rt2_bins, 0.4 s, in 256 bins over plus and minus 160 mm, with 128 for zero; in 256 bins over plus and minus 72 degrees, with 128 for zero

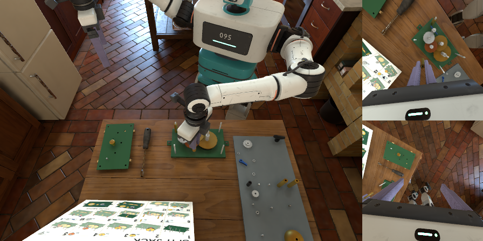R 450 -361 357, 0 0 -100, -68 -73 0, 128. L 539 70 164, -1 0 -100, -99 11 1, 14. Base. Camera 844 210 812, -47 -30 -83, -49 87 -3

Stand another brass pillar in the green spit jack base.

0 128 128 128 128 128 128 0 136 72 135 128 128 128 255 128 128 128
